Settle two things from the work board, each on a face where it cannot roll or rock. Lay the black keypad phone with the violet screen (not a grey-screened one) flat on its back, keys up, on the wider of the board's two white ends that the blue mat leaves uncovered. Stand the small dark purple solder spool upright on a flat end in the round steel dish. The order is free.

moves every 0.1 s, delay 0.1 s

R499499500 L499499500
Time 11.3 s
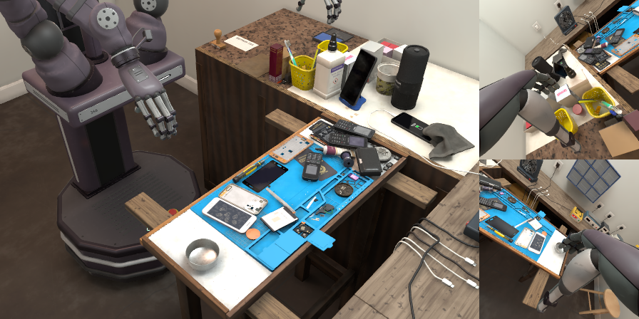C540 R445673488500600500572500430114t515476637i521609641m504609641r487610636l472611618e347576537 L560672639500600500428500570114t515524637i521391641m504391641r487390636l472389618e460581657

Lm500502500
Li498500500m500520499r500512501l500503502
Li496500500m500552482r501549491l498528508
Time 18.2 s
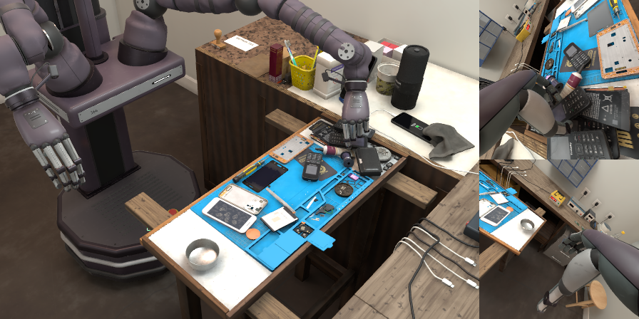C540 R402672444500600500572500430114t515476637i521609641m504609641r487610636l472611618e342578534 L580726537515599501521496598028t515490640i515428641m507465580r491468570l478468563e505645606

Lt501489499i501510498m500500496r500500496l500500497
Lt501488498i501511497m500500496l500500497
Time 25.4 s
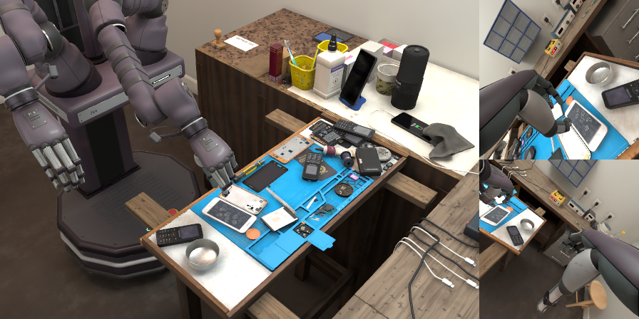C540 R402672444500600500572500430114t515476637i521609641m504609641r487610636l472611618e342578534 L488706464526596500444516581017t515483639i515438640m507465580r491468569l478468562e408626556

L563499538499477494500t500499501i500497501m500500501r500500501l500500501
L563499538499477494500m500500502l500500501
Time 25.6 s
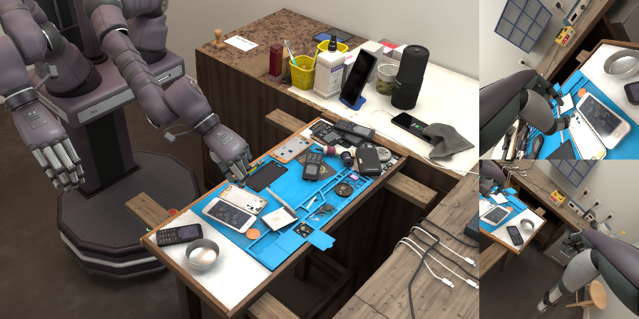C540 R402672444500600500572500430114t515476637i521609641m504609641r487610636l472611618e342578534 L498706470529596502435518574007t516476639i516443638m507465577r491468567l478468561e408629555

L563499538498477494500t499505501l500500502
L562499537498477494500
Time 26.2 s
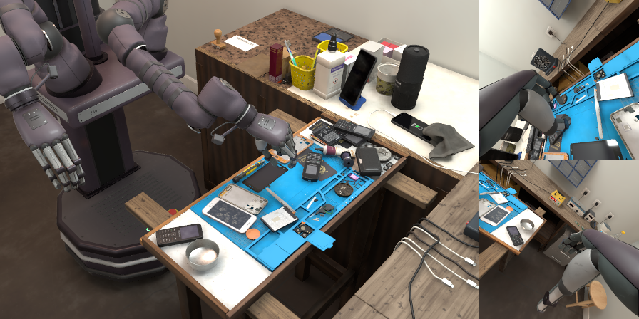C540 R402672444500600500572500430114t515476637i521609641m504609641r487610636l472611618e342578534 L528706487535593512414527544016t515481640i515436641m507465580r491468570l478468563e415641550

L563500538498477494500e541532495
L563500537498477494500
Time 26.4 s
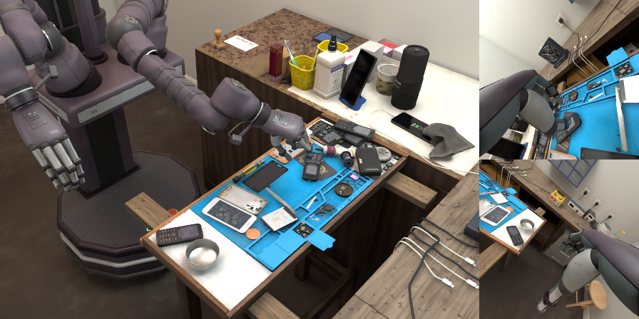C540 R402672444500600500572500430114t515476637i521609641m504609641r487610636l472611618e342578534 L538706493536592516410529533016t515481640i515436641m507465580r491468570l478468563e420646549

L563502537498477494500
L562505537499477494500
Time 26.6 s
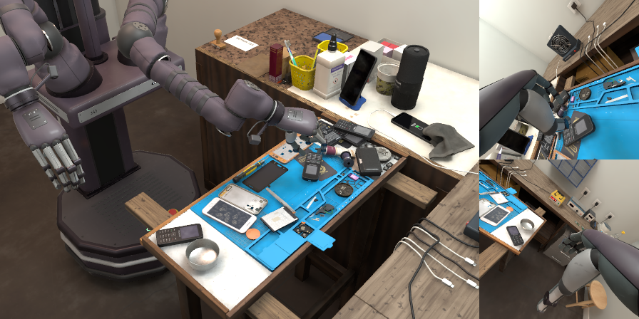C540 R402672444500600500572500430114t515476637i521609641m504609641r487610636l472611618e342578534 L547706499537591520408532521016t515481640i515436641m507465580r491468570l478468563e427650549

L558512535499478494500
L553520531499479494500
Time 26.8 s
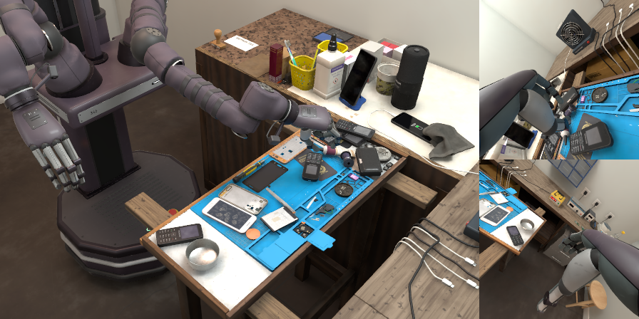C540 R402672444500600500572500430114t515476637i521609641m504609641r487610636l472611618e342578534 L557707505536590524407535510016t515481640i515436641m507465580r491468570l478468563e435655549

L543522526499483495500
L532521520499487496500
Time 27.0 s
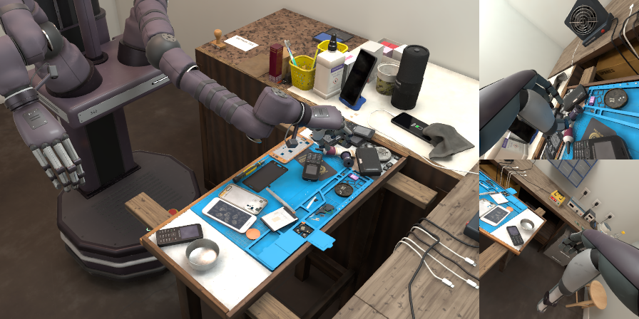C540 R402672444500600500572500430114t515476637i521609641m504609641r487610636l472611618e342578534 L565710510536589528408538499016t515481640i515436641m507465580r491468570l478468563e445660551

L520513513499492498500
hold
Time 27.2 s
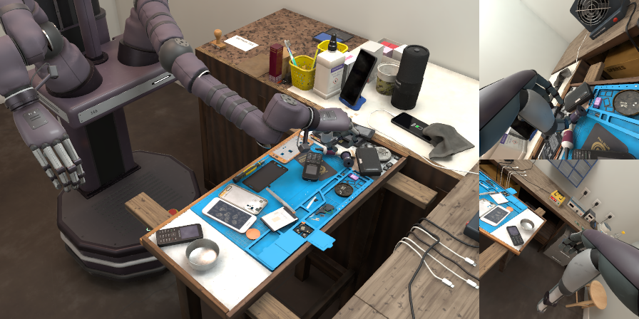C540 R402672444500600500572500430114t515476637i521609641m504609641r487610636l472611618e342578534 L570713513536588530409540492016t515481640i515436641m507465580r491468570l478468563e453664553

hold
hold
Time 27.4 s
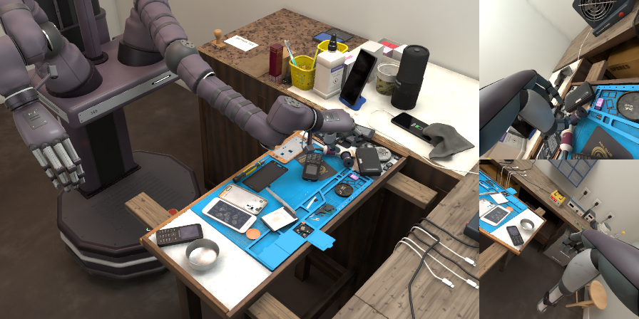C540 R402672444500600500572500430114t515476637i521609641m504609641r487610636l472611618e342578534 L572714514536588530409540490016t515481640i515436641m507465580r491468570l478468563e457667555

L500500502
hold
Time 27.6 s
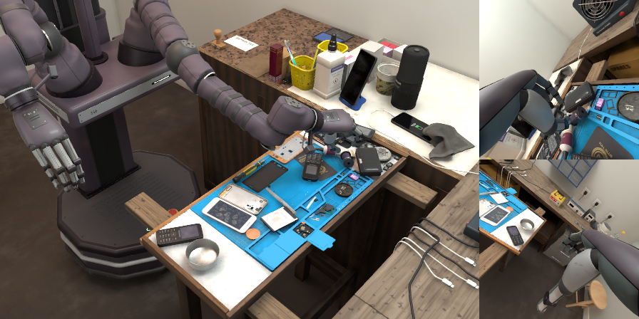C540 R402672444500600500572500430114t515476637i521609641m504609641r487610636l472611618e342578534 L572714514536588530409540490016t515481640i515436641m507465580r491468570l478468563e457667555

hold
hold
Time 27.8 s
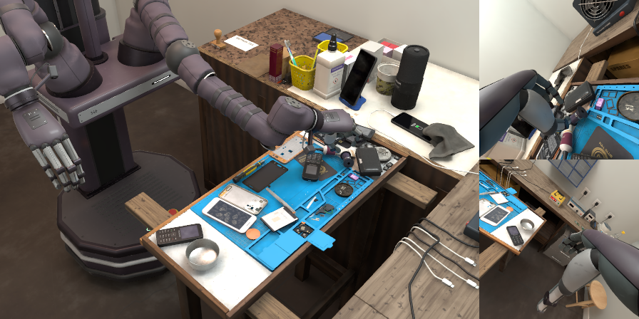C540 R402672444500600500572500430114t515476637i521609641m504609641r487610636l472611618e342578534 L572715514536588530409540490016t515481640i515436641m507465580r491468570l478468563e457667555

hold
L500500502
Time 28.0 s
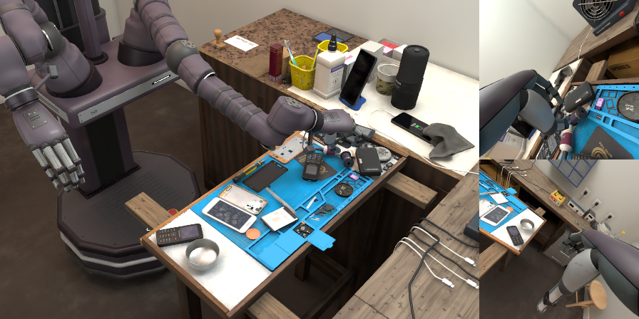C540 R402672444500600500572500430114t515476637i521609641m504609641r487610636l472611618e342578534 L572715514536588530409540490016t515481640i515436641m507465580r491468570l478468563e457667555

hold
hold
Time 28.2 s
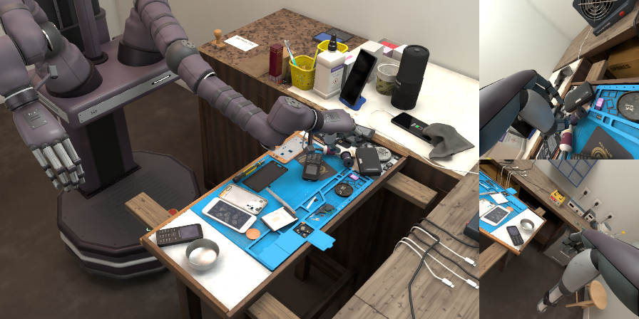C540 R402672444500600500572500430114t515476637i521609641m504609641r487610636l472611618e342578534 L572715514536588530409540490016t515481640i515436641m507465580r491468570l478468563e457667555

L501508502
L502516501
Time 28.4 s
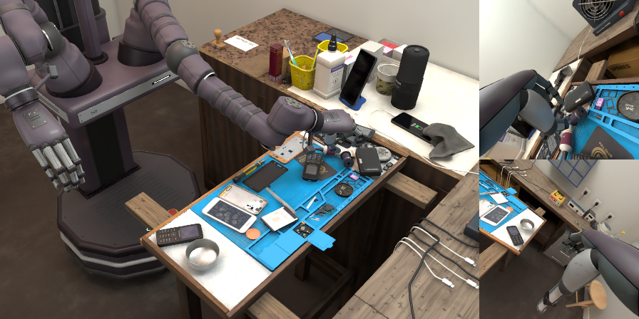C540 R402672444500600500572500430114t515476637i521609641m504609641r487610636l472611618e342578534 L572715514536588530409540490016t515481640i515436641m507465580r491468570l478468563e457667555

L503523501
L504524501501500500500
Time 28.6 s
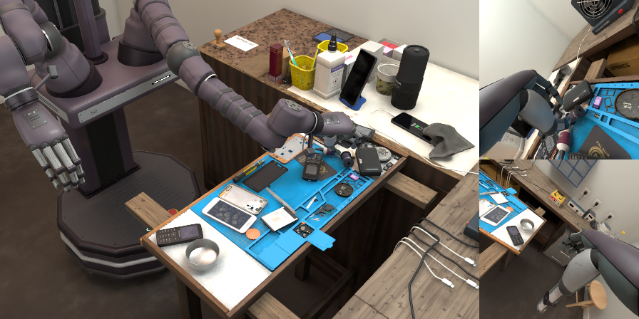C540 R402672444500600500572500430114t515476637i521609641m504609641r487610636l472611618e342578534 L572718514536588530409540490016t515481640i515436641m507465580r491468570l478468563e458668556

L505521501
L506518500
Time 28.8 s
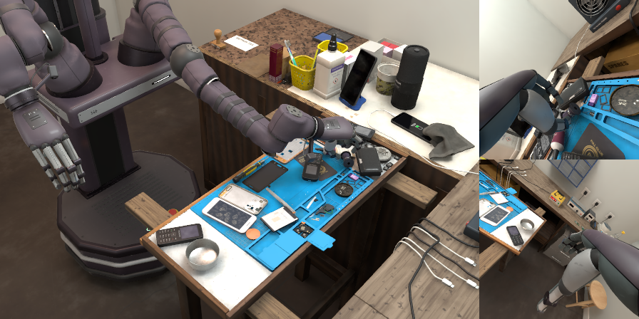C540 R402672444500600500572500430114t515476637i521609641m504609641r487610636l472611618e342578534 L573721514536588531409540490016t515481640i515436641m507465580r491468570l478468563e460671557

L506514500
L505510500
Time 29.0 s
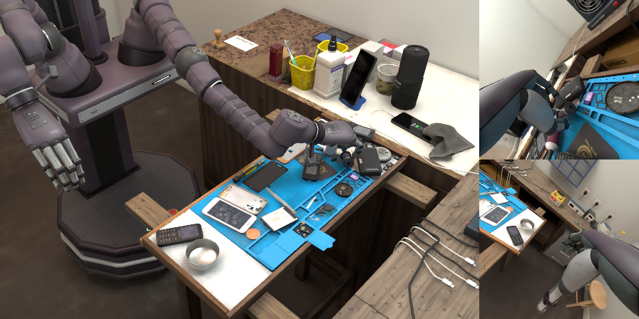C540 R402672444500600500572500430114t515476637i521609641m504609641r487610636l472611618e342578534 L574724514536588532409540490016t515481640i515436641m507465580r491468570l478468563e463674559

L503506501
L501503501
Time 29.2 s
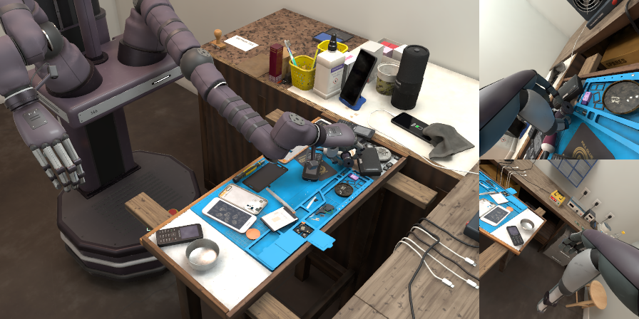C540 R402672444500600500572500430114t515476637i521609641m504609641r487610636l472611618e342578534 L575726513536588531409540490016t515481640i515436641m507465580r491468570l478468563e466676561

hold
Lt500493500i500505500
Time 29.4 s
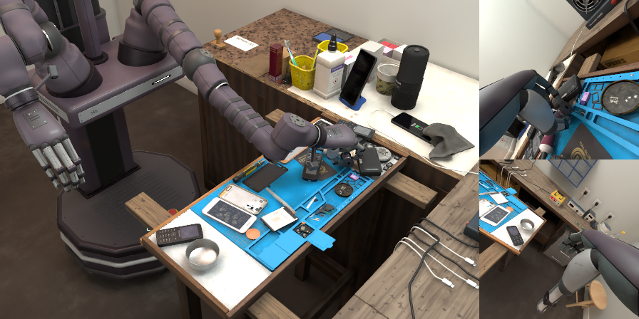C540 R402672444500600500572500430114t515476637i521609641m504609641r487610636l472611618e342578534 L575727513536588531409540490016t515481640i515436641m507465580r491468570l478468563e468677562

hold
Lt500494500i500505500
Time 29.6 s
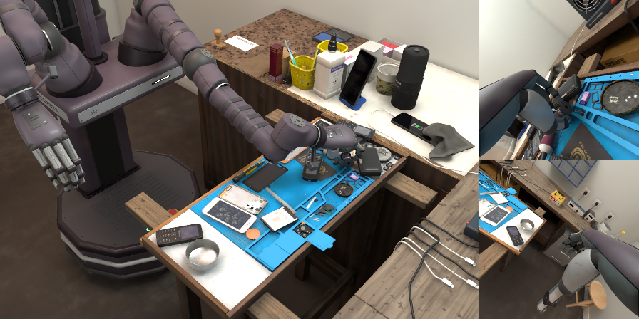C540 R402672444500600500572500430114t515476637i521609641m504609641r487610636l472611618e342578534 L575727513536588531409540490011t515478640i515438641m507465580r491468570l478468563e468677562

Lt500495500i500505500
Lt500495500i500506500
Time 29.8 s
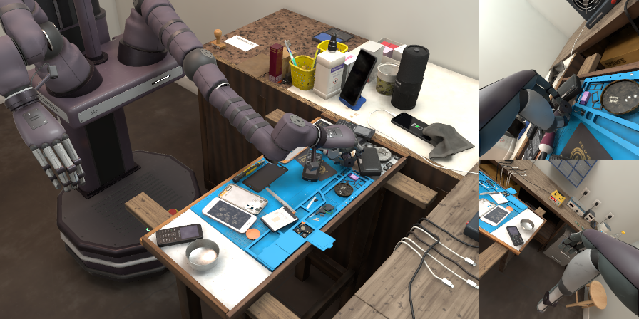C540 R402672444500600500572500430114t515476637i521609641m504609641r487610636l472611618e342578534 L575727513536588531409540490007t515474640i515440641m507465580r491468570l478468563e468677562

Lt500498499i500503499
Lt501495498i501507497m500500498r500500498l500500498
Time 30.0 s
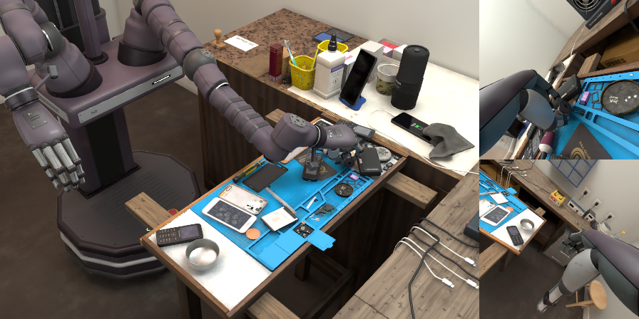C540 R402672444500600500572500430114t515476637i521609641m504609641r487610636l472611618e342578534 L575727513536588531409540490005t515473640i515441642m507465580r491468570l478468563e468677562

Lt501491497i501511495m500500496r500500496l500500497
L499498502t501489497m500500496l500500497
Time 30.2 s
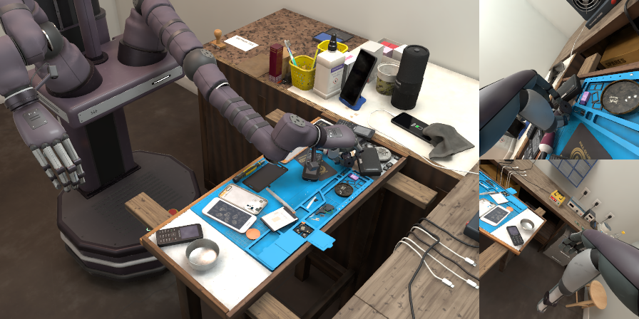C540 R402672444500600500572500430114t515476637i521609641m504609641r487610636l472611618e342578534 L575727513536588531409540490005t515474640i515442641m507465578r491468569l478468562e468677562

L497492503i501510496m500500496r500499496l500499497
L494484504m500500496r500499496l500499497
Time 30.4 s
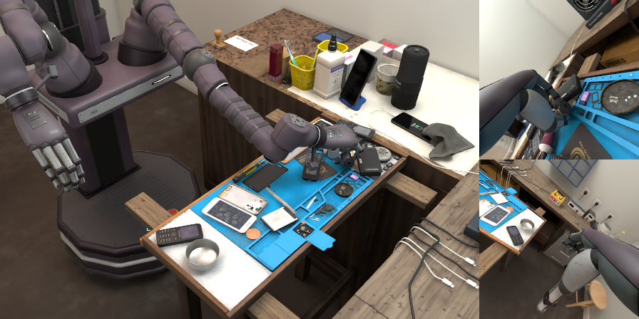C540 R402672444500600500572500430114t515476637i521609641m504609641r487610636l472611618e342578534 L575727513536588531409540490004t515473639i515443640m507465576r491468566l478468560e468677562

L493473504m500500496l500499497
L493465503m500500496r500499497l500499497
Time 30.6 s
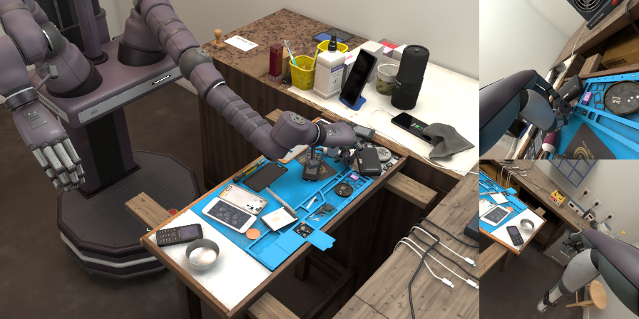C540 R402672444500600500572500430114t515476637i521609641m504609641r487610636l472611618e342578534 L574725513536588531409540490004t515473639i515442640m507465573r491467563l478467557e465675560

L496463503
L497468503m500500496r500499497l500499497
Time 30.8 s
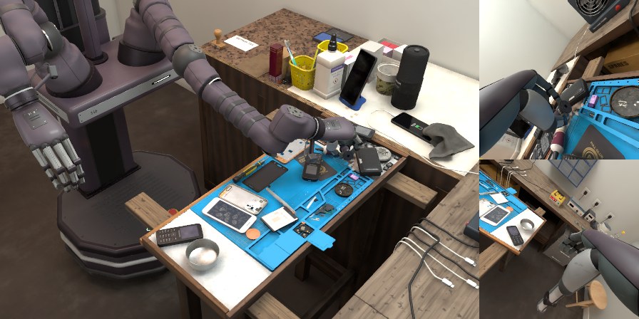C540 R402672444500600500572500430114t515476637i521609641m504609641r487610636l472611618e342578534 L573718514536588531409540490004t515473639i515442640m507465570r491466561l478467555e460669557

L499478502
Lm500499497r500499497l500499498
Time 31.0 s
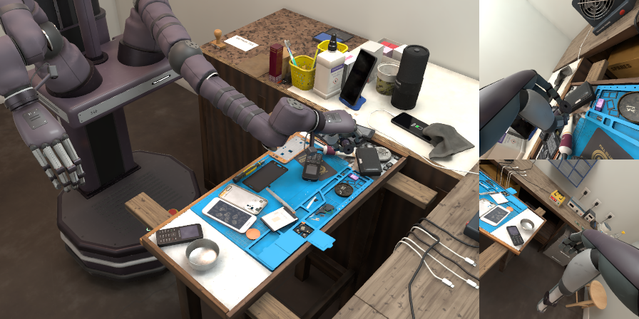C540 R402672444500600500572500430114t515476637i521609641m504609641r487610636l472611618e342578534 L573714514536588531409540490004t515473639i515442640m507465568r491465560l478466554e459667556

hold
Lm500498499r500498499l499499499
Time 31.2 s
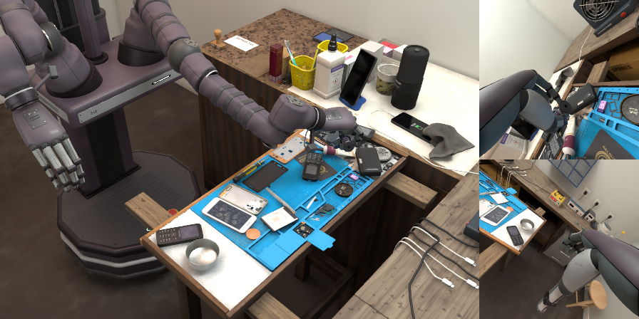C540 R402672444500600500572500430114t515476637i521609641m504609641r487610636l472611618e342578534 L573713514536588531409540490004t515473639i515442640m507464566r491465558l478466553e458666556

hold
hold
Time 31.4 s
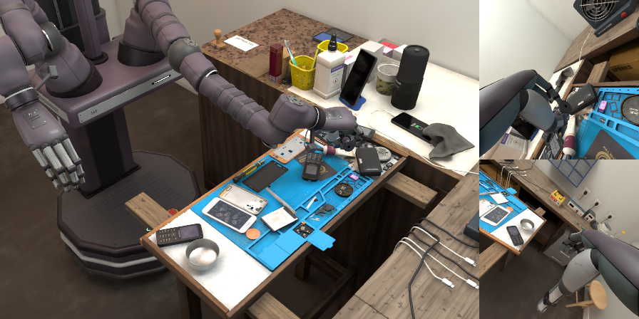C540 R402672444500600500572500430114t515476637i521609641m504609641r487610636l472611618e342578534 L573712514536588531409540490005t515473639i515442640m507463566r491464558l477465552e459666556

L492492496496501501500e490494496
L484486490492503503500e479486491
